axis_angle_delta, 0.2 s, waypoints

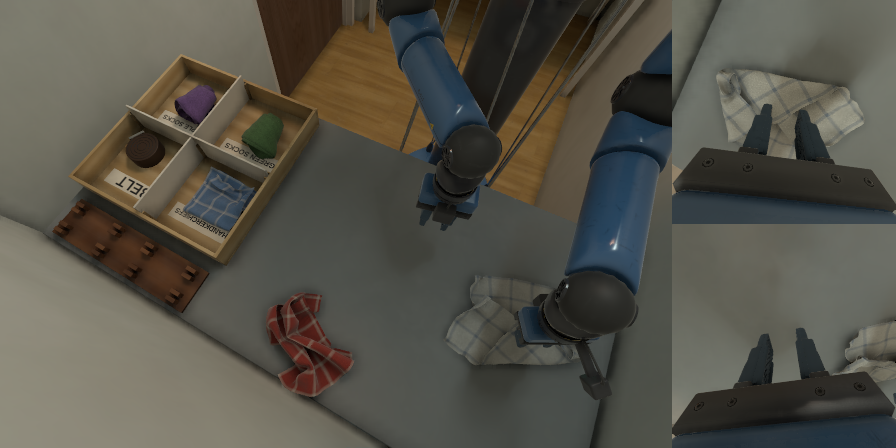R 351 26 96, 5 1 -100, -24 97 0, 32. L 471 272 86, 5 18 -98, 49 -86 -13, 32. Base. Camera 664 9 731, -30 -22 -93, -50 86 -4

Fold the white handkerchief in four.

right position: 0.0 0.0 0.0
left position: 1.4 -2.7 -0.1; rotation: -0.57 0.21 -0.80 5.0
base: 0.0 0.0 0.0
